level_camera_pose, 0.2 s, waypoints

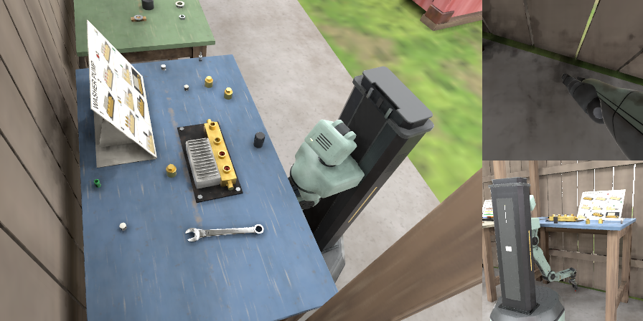R -187 1761 556, 41 88 -24, -91 39 -15, 35, tips 69 124 89, 34 172 116, 6 183 121, -23 173 117. Base. Camera 1817, 9 80 60, 99 -11 0
R453940389541588476409539485035t500500500i500500500m500500500r500500500 B500500500

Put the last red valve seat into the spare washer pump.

R448937389539589477408537486034t500501500
